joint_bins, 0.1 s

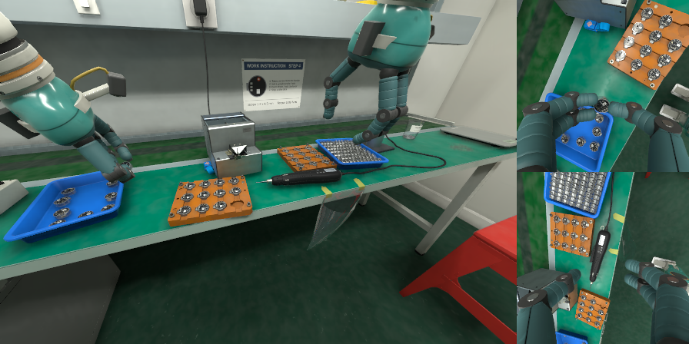R joints 56 78 -21 139 -108 98 57, 416 -268 157, 27 -3 -96, -95 -18 -26, 63, tips 0 -41 146, 12 39 147, -12 39 146. L joints 93 65 -75 124 -122 67 -72, 495 107 89, 35 -20 -91, -88 -39 -26, 13, tips 0 15 129, 12 -14 130, -12 -16 131. Torso joints 374. Base. Head -18 31. Camera 179 -28 238, 81 -27 -52, -31 -95 0

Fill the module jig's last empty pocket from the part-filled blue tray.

128 128 128 128 128 128 128 128 128 128 128 128 128 128 128 128 128 131 123 126 129 125 130 120 0 128 128 128 128 128 128 128 128 128 128 128 128 128 128 128
